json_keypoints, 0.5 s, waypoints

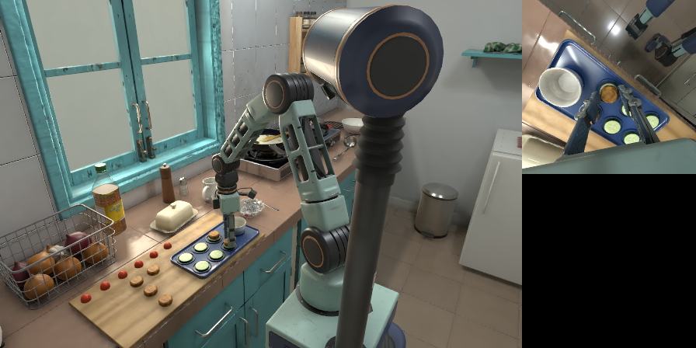R 441 -115 57, 0 0 -100, -80 60 0, 43. Base. Camera -209 618 750, 52 -74 -42, -82 -58 0
{"arm": {"points": [441.1, -115.1, 177.3, 465.8, -133.9, 57.2, 415.2, -96.1, 57.5]}, "base": [0.0, 0.0, 0.000]}

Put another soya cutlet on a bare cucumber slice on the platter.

{"arm": {"points": [460.5, -77.6, 207.0, 487.7, -98.2, 86.9, 432.3, -56.8, 87.2]}, "base": [0.0, -0.1, 0.000]}
